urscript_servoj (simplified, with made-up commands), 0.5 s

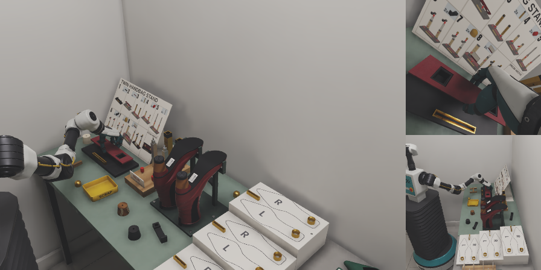R joints 46 15 54 -19 -73 54, 618 -460 57, -1 -1 -100, 50 -87 0, 53, tips 15 8 125, 24 76 126, 6 76 125, -10 42 56, -22 41 51. Torso joints 294. Base. Camera -993 -519 1076, 83 -20 -52, -23 -97 0
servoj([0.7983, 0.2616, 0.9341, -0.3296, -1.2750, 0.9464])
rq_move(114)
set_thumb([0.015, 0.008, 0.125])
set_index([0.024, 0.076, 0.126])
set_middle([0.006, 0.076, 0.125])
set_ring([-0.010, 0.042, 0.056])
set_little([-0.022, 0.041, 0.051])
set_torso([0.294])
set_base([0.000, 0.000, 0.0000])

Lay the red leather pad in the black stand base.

servoj([0.7962, 0.2539, 0.8565, -0.3472, -1.2026, 0.9805])
rq_move(153)
set_thumb([0.016, 0.024, 0.124])
set_index([0.023, 0.067, 0.124])
set_middle([0.007, 0.068, 0.124])
set_ring([-0.010, 0.042, 0.057])
set_little([-0.021, 0.041, 0.051])
set_base([0.000, 0.000, -0.0003])
